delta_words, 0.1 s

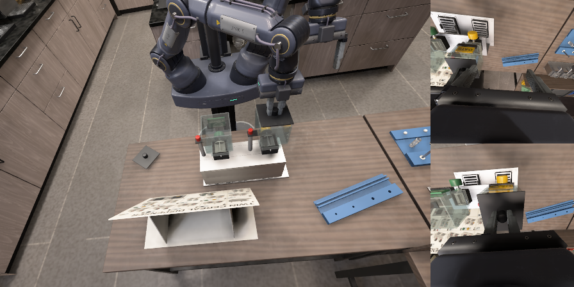R 118 496 438, -4 100 -5, 100 5 8, 20. L 245 430 534, 3 94 -34, 100 0 6, 108. Base. Camera 832, -11 83 55, 99 13 0

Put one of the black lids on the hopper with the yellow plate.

R left 2 down 6 near 2 tipaway 3 tipright 2 close 20 L right 0
